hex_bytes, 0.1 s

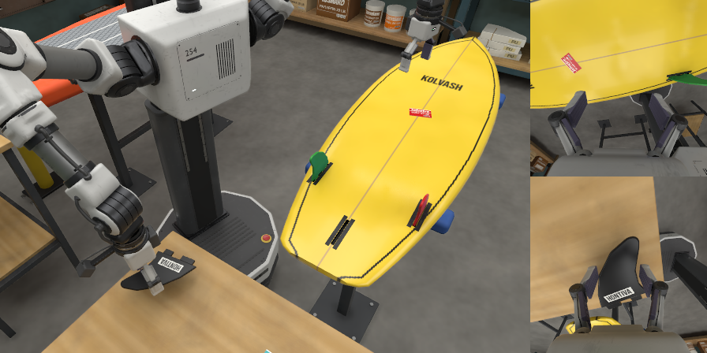R -260 720 451, 3 100 2, -62 0 78, 67. L 413 524 1004, 0 100 0, -74 0 -67, 96. Camera 773, -1 69 73, 100 1 0

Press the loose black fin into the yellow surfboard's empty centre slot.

7FE7FF7848008008006747FF7FA783800800800000
